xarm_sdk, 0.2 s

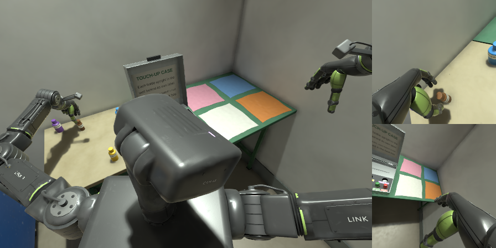R 315 -449 1198, 0 0 -100, 100 0 0, 96, tips 15 -12 123, 21 106 124, 4 106 125, -13 107 122, -28 104 102. L 582 535 890, 0 0 -100, -95 -32 0, 50, tips 15 -14 124, 24 -79 126, 6 -79 125, -10 -40 66, -21 -39 60. Base. Camera -129 -58 1497, 73 1 -68, 1 -100 -1
right.set_servo_cartesian([314.9, -449.4, 1197.5, -180.0, -0.1, 90.0])
right.set_gripper_position(850)
right.move_thumb(14.9, -12.0, 123.1)
right.move_index(21.1, 105.6, 124.2)
right.move_middle(3.9, 106.3, 125.3)
right.move_ring(-12.5, 106.7, 121.6)
right.move_little(-28.2, 104.4, 102.2)
left.set_servo_cartesian([581.8, 535.3, 889.9, 179.8, -0.1, -71.3])
left.set_gripper_position(443)
left.move_thumb(15.1, -14.4, 124.2)
left.move_index(23.6, -79.4, 125.6)
left.move_middle(6.2, -79.3, 125.3)
left.move_ring(-9.7, -40.1, 66.2)
left.move_little(-21.3, -39.4, 59.9)
base.move(0.0, 0.0, 0.0)

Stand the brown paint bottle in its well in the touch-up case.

right.set_servo_cartesian([314.8, -449.5, 1197.5, -180.0, -0.1, 90.0])
left.set_servo_cartesian([580.1, 536.5, 879.1, 179.8, -0.1, -71.3])
left.set_gripper_position(445)
left.move_thumb(15.2, -14.3, 124.2)
left.move_ring(-9.7, -40.0, 66.2)
left.move_little(-20.6, -38.6, 59.7)
